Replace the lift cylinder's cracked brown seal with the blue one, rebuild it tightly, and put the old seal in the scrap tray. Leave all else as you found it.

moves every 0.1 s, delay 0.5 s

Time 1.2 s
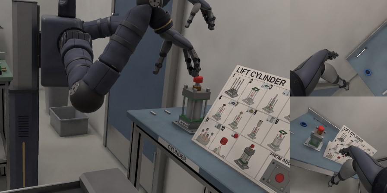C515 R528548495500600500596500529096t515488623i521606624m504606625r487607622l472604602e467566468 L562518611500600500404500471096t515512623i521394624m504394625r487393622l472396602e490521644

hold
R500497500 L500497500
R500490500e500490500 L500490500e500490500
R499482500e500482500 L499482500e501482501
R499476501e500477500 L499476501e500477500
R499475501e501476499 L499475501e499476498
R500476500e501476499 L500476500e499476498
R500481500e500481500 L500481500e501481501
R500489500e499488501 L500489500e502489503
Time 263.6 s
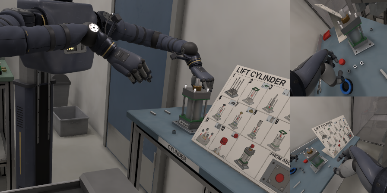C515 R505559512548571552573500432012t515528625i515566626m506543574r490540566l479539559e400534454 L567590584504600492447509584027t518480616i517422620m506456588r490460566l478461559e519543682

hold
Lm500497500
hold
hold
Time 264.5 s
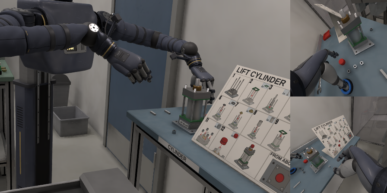C515 R505559512548571552573500432012t515528625i515566626m506543574r490540566l479539559e400534454 L567590584504600492447509584096t515512623i524394624m506393625r490460566l478461559e519543682

L488469463503502502500t500500499i500502500m500502500r499500500
L485480454501503501500t500499500r500500499l501500500
L484487450500503500500t500501500m500502500r500500501
L483490449500503500500
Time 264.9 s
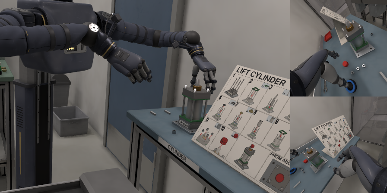C515 R505559512548571551573500432012t515528625i515566626m506543574r490540566l479539559e400534454 L566576583502600497447504585092t515506625i523399625m506398625r490460566l478461559e521541679

L483490451500503499500
L486493458500503499500
L490496468
L494502483e502498486
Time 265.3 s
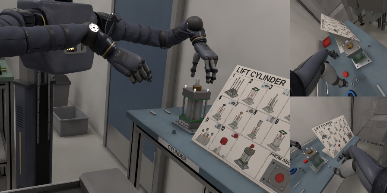C515 R505559512548571551573500432012t515528625i515566626m506543574r490540566l479539559e401534454 L562564567499600500451500587090t515505624i523401625m506400625r490460566l479461559e530540665

L498506496
L500504501
hold
hold
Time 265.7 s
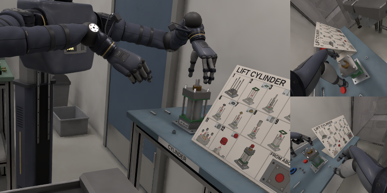C515 R505559512548571551573500432012t515528625i515566626m506543574r490540566l479539559e401534454 L556561547500600501454500589090t515506625i523401625m506401625r490460566l479461559e536541645

hold
hold
hold
L500506500
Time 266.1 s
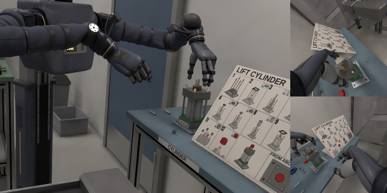C515 R505559512548571551573500432012t515528625i515566626m506543574r490540566l479539559e401534454 L555562544500600500454500589090t515506625i523401625m506401625r490460566l479461559e537540641

L500513500
L500518500
L500519500
L500517500
L500513500
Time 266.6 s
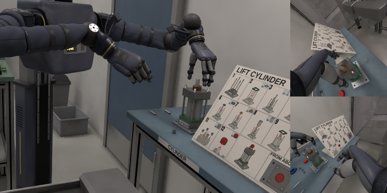C515 R505559512548571552573500432012t515528625i515566626m506543574r490540566l479539559e400534454 L555563544500600500454500589090t515506625i523401625m506401625r490460566l479461559e537541641

L500508500
L500505500
hold
hold
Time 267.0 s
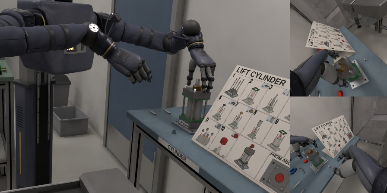C515 R505559512548571552573500432012t515528625i515566626m506543574r490540566l479539559e400534454 L555569544500600500454500589090t515506625i523401625m506401625r490460566l479461559e536544642

hold
Lt500496500i500506500m500505500
hold
Lt500496500i500505500m500505500
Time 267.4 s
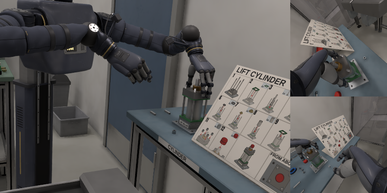C515 R505559512548571552573500432012t515528625i515566626m506543574r490540566l479539559e400534454 L555574544500600500454500589090t515506625i523401625m506401625r490460566l479461559e536546643

Lt500497499i500505500m500505500
Lt500497500i500505500m500505500
Lt500496500i500501500m500505500
Lt500495500m501500500
Lm500499500
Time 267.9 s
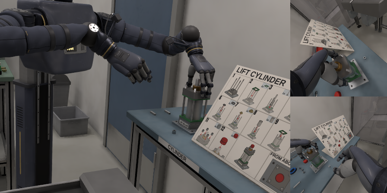C515 R505559512548571552573500432012t515528625i515566626m506543574r490540566l479539559e400534454 L555574544500600500454500589081t515502625i523407625m506405625r490460566l479461559e536546643

Lt500493501i500506501m500504500r500500499
Lt501478500i499514501m500514499r500500497l500500498
Lt502463495i499522499m500522497
Lt502458493i499523498m500522496r500500497l501500497
Lt502458492m499522496r500500497
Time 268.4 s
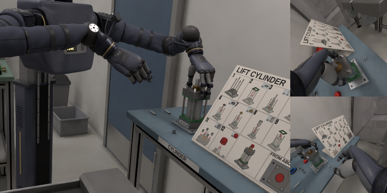C515 R505559512548571552573500432012t515528625i515566626m506543574r490540566l479539559e400534454 L555574544500600500454500589074t515497624i523408625m506408625r490460566l479461559e536546643

Lr500500497l501499498
Lr500500497l500500498
Li498523498r500500497l500500498
hold
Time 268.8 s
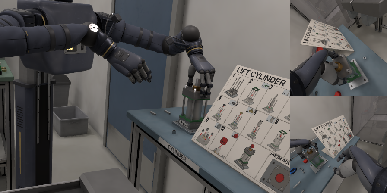C515 R505559512548571552573500432012t515528625i515566626m506543574r490540566l479539559e400534454 L555574544500600500454500589070t516495625i524411626m507410625r490460563l479461557e536546643

L500497501t503458492r500499497l500499498
L500493501
L500486500
L500480500r499499499l500499499
L499476501
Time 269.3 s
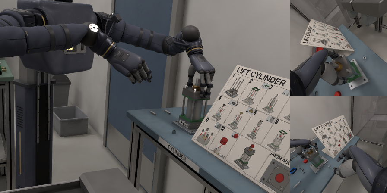C515 R505559512548571552573500432012t515528625i515566626m506543574r490540566l479539559e400534454 L555574544500600500454500589070t515495625i523411625m506410625r491460560l479461554e536546643

L499472500
L500472500r500499499l500499499
L500472500
L499475500
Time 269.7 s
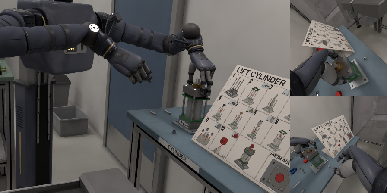C515 R505559512548571552573500432012t515528625i515566626m506543574r490540566l479539559e400534454 L555570544500600500454500589070t516495625i523411625m506411625r491459557l479460552e536545643

L499479501
L499486500
L500491500
L500495500
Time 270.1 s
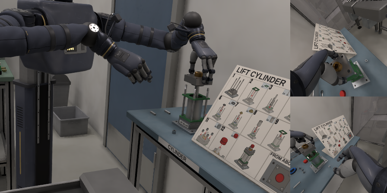C515 R505559512548571552573500432012t515528625i515566626m506543574r490540566l479539559e401534454 L555558544500600500454500589070t516495625i523411625m506411625r490458556l478458551e537539640

hold
L499498500
hold
hold
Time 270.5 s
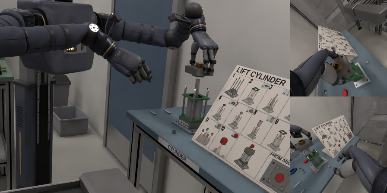C515 R505559512548571552573500432012t515528625i515566626m506543574r490540566l479539559e401534454 L555552544500600500454500589070t516495625i523411625m506411625r490458556l478458551e538537639

hold
L493500511e499499514
L485501522e498499523
Re499497500 L478503532t501458492i499522498r500499500e496502532
L474505538e493503538
L474510538e490504541
L475518534e488505540
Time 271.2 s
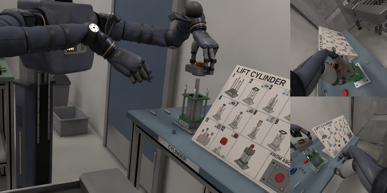C515 R505559512548571552573500432012t515528625i515566626m506543574r490540566l479539559e400534454 L555552544500600500454500589070t516495625i523411625m506411625r490458556l478458551e537536640

L483530524
L491541513
L497546505
L499548501500501501500
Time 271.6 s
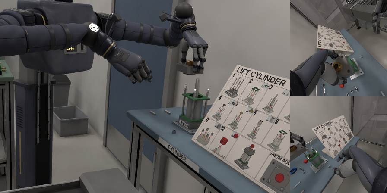C515 R505559512548571552573499432012t515528625i515566626m506543574r490540566l479539559e400533454 L546553556501600500454501589070t515495625i523411625m506411625r490457556l478458551e535537652

L499547500
L499547500500500500500
L500546500
L500543500
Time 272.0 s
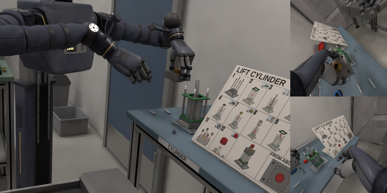C515 R505559512548571552573500432012t515528625i515566626m506543574r490540566l479539559e400533454 L538566567501600500454500589070t515495625i523411625m506411625r490457556l478458551e530541666

L499531500
L499518500
L500508500t504458492
L499503501
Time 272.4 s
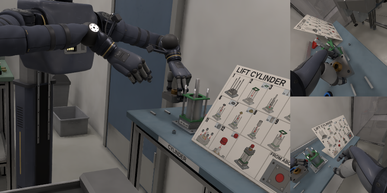C515 R505559512548571551573500432012t515528625i515566626m506543574r490540566l479539559e400533454 L538590567500600500455500589070t514495625i523411625m506411625r490457556l478458551e526550669

L500500500
hold
hold
L500501500t502467496i499516499m500516497
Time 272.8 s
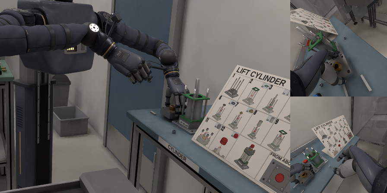C515 R505559512548571552573500432012t515528625i515566626m506543574r490540566l479539559e400533454 L538603567500600500455500589070t514495625i523411625m506411625r490457556l478458551e524554669

Lt501489500i500506500m500506500
Lt500501500i500499500m500499500
Lt500502500i500498500m500498500
L499501501t500503500i500497500m500497500
Lt500503500i500496500m500496500
Lt500508500i500491500m500490500r500502503l500502504
Lt500506500i500493500m500493500r500503504l500501503
